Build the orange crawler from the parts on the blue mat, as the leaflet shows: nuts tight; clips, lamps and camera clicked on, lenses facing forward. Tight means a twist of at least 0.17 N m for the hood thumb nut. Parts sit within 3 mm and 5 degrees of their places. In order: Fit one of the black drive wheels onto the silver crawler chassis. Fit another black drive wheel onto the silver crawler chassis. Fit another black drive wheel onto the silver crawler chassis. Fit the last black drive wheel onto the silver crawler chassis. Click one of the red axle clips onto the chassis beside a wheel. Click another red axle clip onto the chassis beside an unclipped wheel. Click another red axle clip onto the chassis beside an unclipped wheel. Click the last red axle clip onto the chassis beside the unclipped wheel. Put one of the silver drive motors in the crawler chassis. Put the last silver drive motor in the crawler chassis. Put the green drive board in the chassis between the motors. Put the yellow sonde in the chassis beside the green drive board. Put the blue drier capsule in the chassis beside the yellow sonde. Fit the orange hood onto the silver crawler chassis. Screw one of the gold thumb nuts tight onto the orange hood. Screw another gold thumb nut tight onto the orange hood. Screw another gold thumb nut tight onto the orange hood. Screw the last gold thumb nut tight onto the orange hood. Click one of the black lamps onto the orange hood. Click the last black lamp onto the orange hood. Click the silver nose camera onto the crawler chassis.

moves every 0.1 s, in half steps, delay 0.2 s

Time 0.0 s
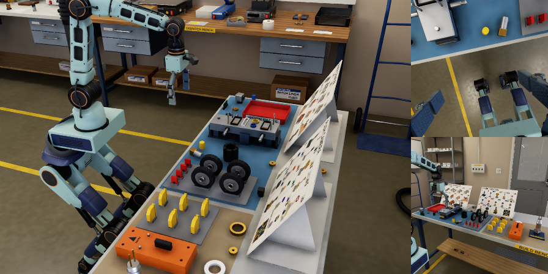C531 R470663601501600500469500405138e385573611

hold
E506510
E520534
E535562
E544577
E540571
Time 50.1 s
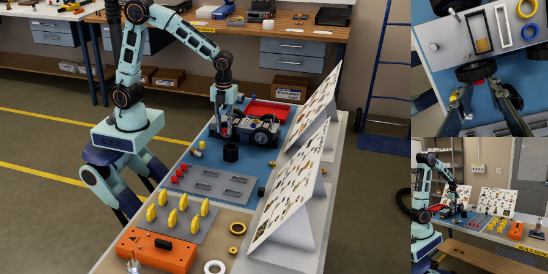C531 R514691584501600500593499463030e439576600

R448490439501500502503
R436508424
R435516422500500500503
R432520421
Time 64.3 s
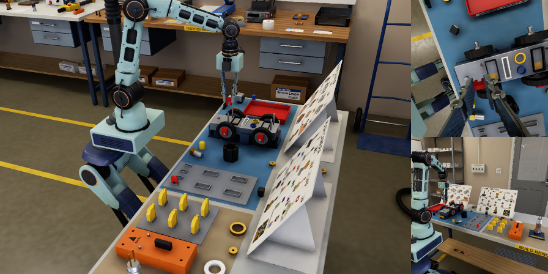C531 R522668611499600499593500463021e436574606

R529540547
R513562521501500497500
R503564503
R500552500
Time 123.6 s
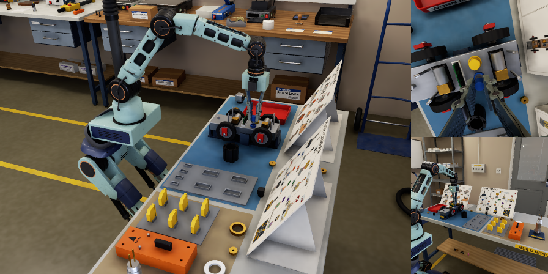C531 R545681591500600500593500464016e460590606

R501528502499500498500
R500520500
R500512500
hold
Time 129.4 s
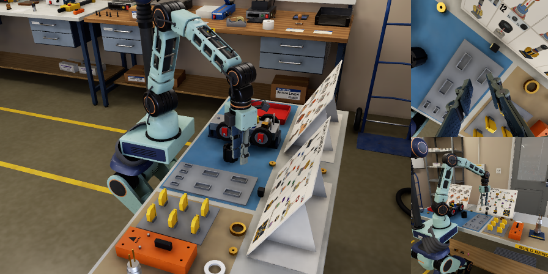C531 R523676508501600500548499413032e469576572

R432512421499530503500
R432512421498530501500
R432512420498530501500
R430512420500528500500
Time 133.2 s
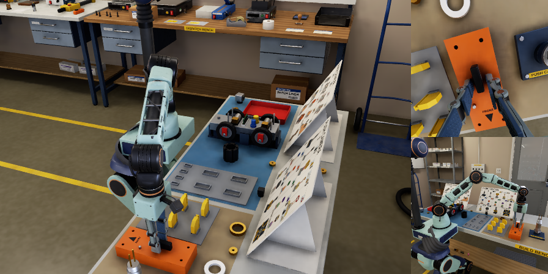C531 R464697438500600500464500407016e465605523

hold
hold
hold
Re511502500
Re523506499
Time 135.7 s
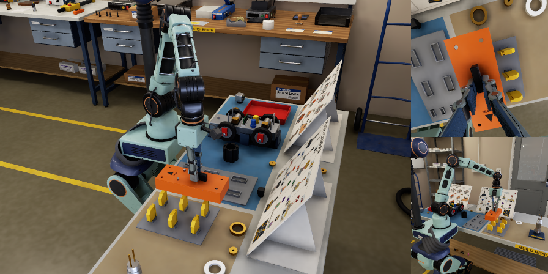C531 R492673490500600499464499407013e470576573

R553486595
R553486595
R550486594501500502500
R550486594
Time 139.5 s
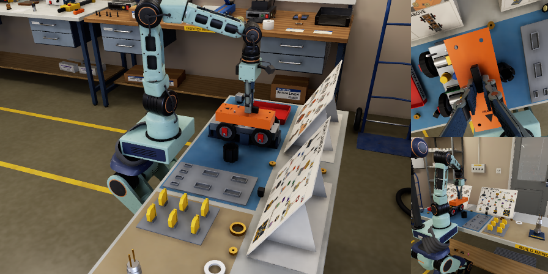C531 R538663575500600500463500407013e451573577

Re499512444
Re502516439
Re502520435
R505498513e510516455
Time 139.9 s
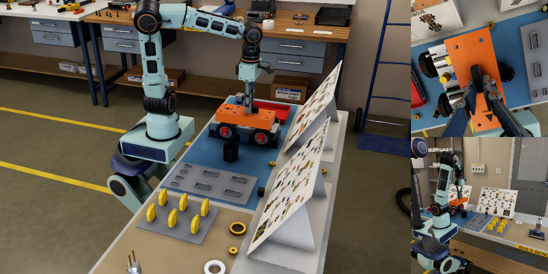C531 R538663575500600500464500407013e451575568

R517498538e521502498
R527500562499500498500e530490533
R529500574e532486548
R527506569501500497500e531488546
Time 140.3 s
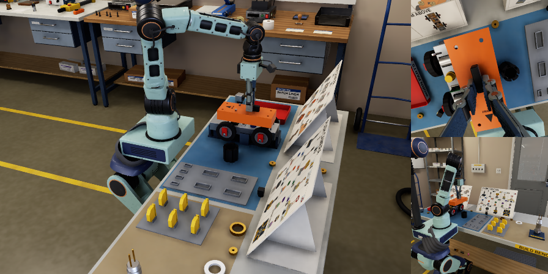C531 R541663583501600500463500407013e456577563

R524516555e528492538
R515532533e525498514
R508546514e522506489
R503548501e518508484
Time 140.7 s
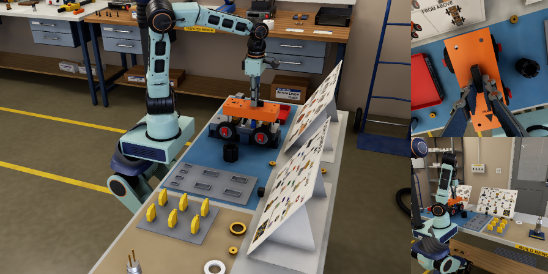C531 R545667595501600500463500407013e462575571

R500538500e513506489
R500528500e510502492
R500528500e510502494
R500534500e509504494
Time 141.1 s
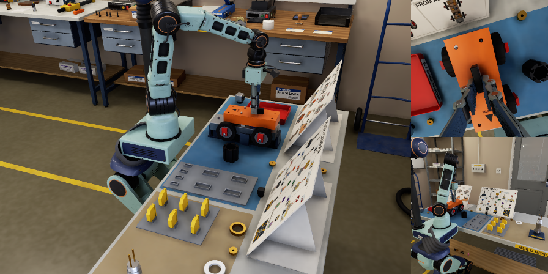C531 R546674595502600500463501407013e465576568

Re508506493
hold
hold
R500516500
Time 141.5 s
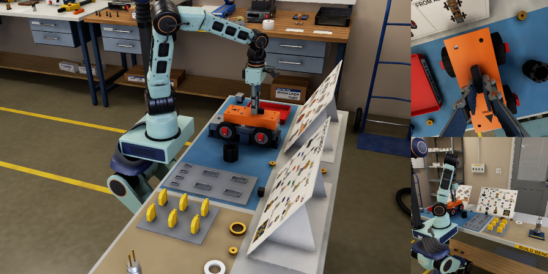C531 R546675595502600500463501407013e466576568

R500498500
R500480500
R498462501
R498456501
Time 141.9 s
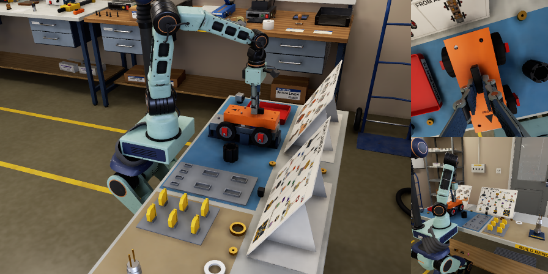C531 R546674595502600500463501407013e465576569

R499458498
R495464487
R486472471
R475484441e466508458
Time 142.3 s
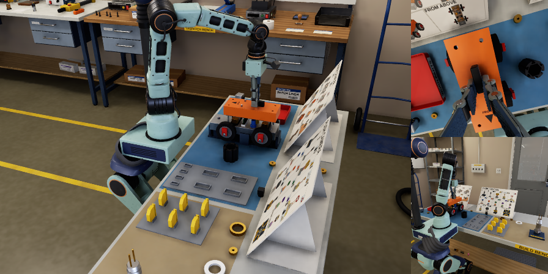C531 R545665594502600500463501407013e461575570

R466494419e457516440
R468498420e459516445
R475500441e471512464
R486500469498500501500
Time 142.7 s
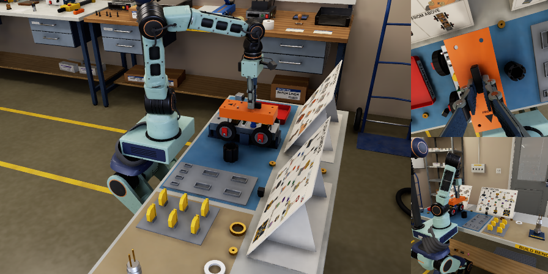C531 R540663579502600501463502407013e453578559

hold
hold
R501498502
R502498506
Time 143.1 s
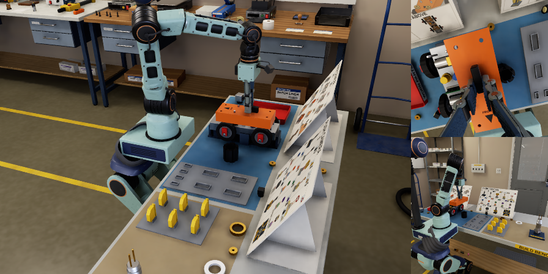C531 R538663575502600500463501407013e451579557

R511500528
R521502554e531488535
R530502570498500501500e539484549
R531502572e538486554
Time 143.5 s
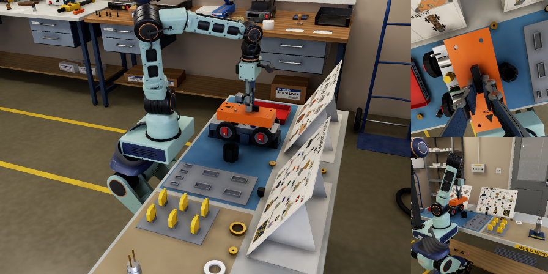C531 R540663581502600500463501407013e454577561

R525512563500500500500e534490549
R520524550e531494535
R510540526
R506550509
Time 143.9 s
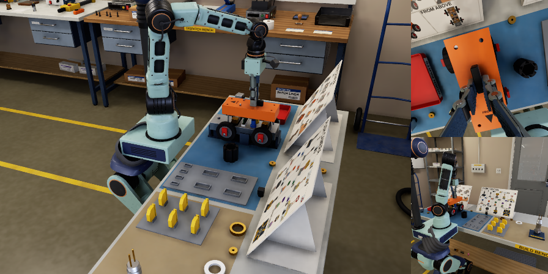C531 R545666595501600499463499407013e462575572

R502544499
R500534500
R499528498
R500532500
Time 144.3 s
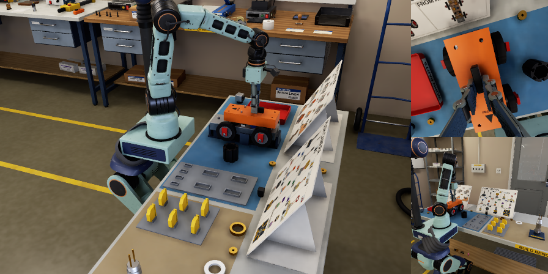C531 R546675596502600499463500407013e465575571

R500534500
hold
hold
R500516500
R500500500
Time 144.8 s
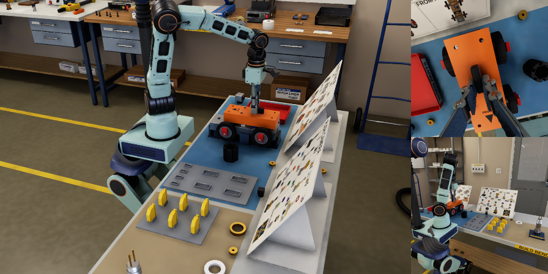C531 R546675596502600499463500407013e467576570

R500482500
R500464500
R498454501
R497458497
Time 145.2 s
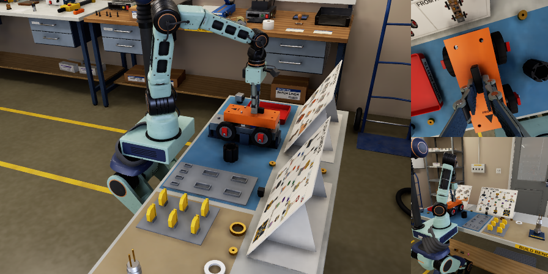C531 R546672596502600499463500407013e464575572

R492464486
R488472470
R476484440
R466494419e461514438
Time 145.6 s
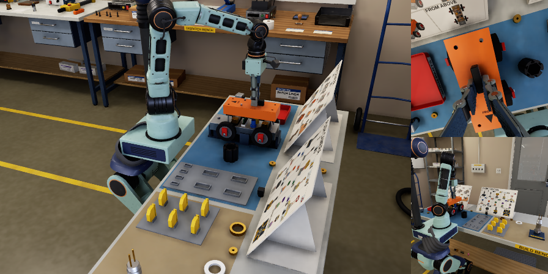C531 R545664594502600499463500407013e460574572

R467498423e463516439
R475498441e471512460
R486498469e485506484
Re497502497
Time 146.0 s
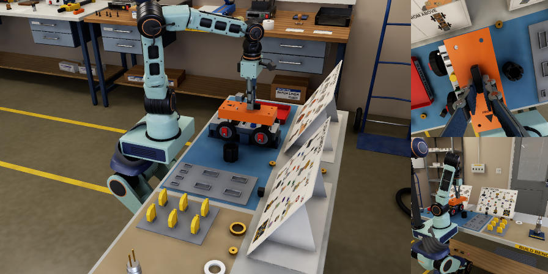C531 R539663579502600500463501407013e452577560

hold
hold
R510500526
R523502553
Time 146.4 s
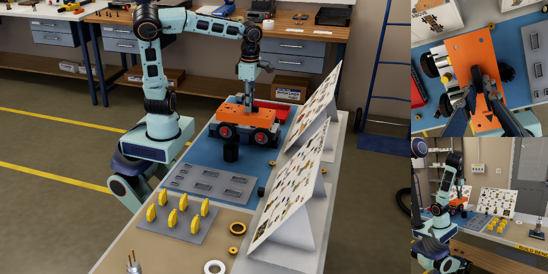C531 R538663576502600499463500407013e451578560

R531502572e538486552
R529504573e536488552
R524514561e532490548
R520526544e528496532
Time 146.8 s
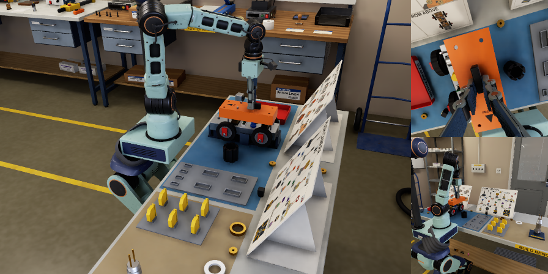C531 R543663588501600499463500407013e459575570

R511542523
R505550507
R500544500
R500532500
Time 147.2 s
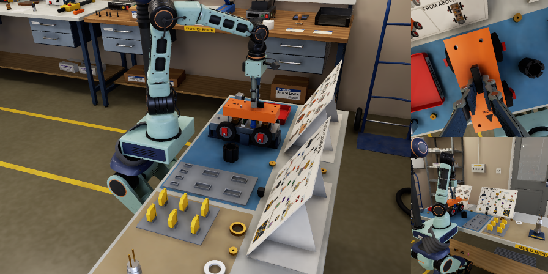C531 R546671596501600499463500407013e464575574

R500526500
R500524500
R500512500500500500500
R500506500
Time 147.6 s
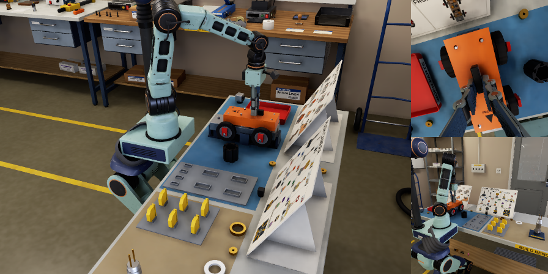C531 R546678596502600499463500407013e467575571

hold
hold
R500508500500500500512
hold
hold
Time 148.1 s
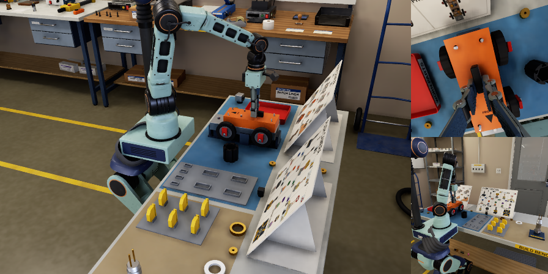C531 R546678596502600499463500407013e467576571

hold
hold
hold
R499478498
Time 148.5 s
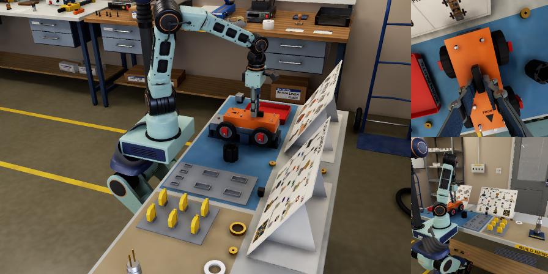C531 R546678596502600499463500407024e467576571

R502450495
R515440483500496500500
R532448466500490500503
R551466445501486502500
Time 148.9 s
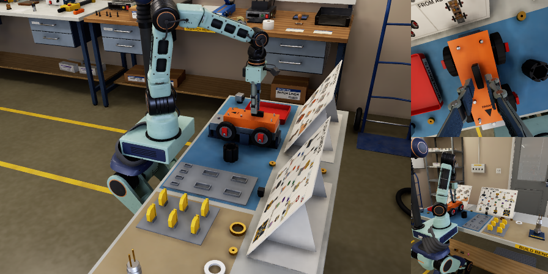C531 R547670594502600499464500407026e464575573

R563482432501482502500
R571488425501480502500
R569482425498482501500
R570476427498482501500
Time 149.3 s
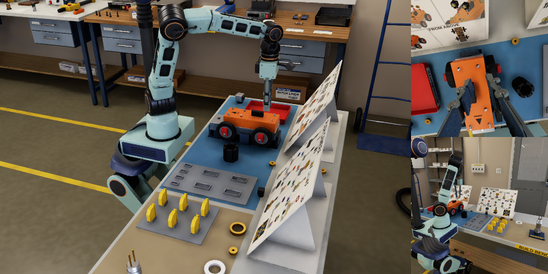C531 R560664581501600500477501403029e475581559

R572476426500480500503
R571476425499482498500
R569474425499482498500
R570474427499480498500
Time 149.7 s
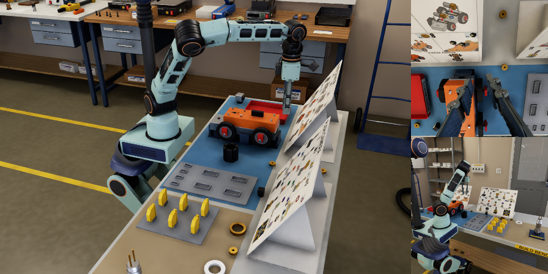C531 R576659565500600500491500400032e488591549

R569478425500480500500
R568492428498482501500
R566512433497484499500
R552546447497486499500
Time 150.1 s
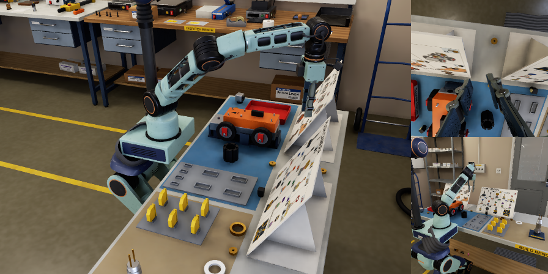C531 R591654549499600501505501400032e505604548

R540572459499488498500
R529570469499492498500
R522550479497496499500
R511526489
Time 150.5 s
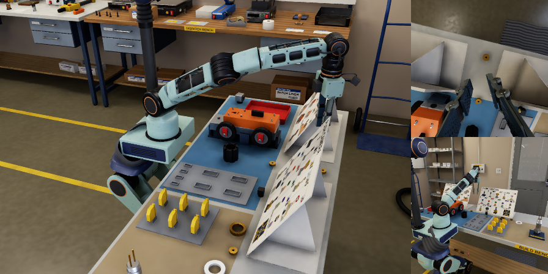C531 R600667540499600501514501401032e514616547

hold
hold
hold
R512512497502496499500
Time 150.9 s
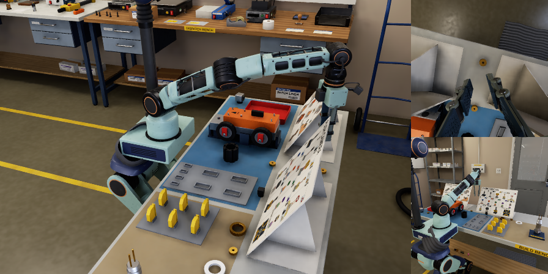C531 R601670539500600500515500401032e515618547

R523526493502494499500
R529534491502494499500e533558496
R523548489502494499500e528568485
R518570484e520562479
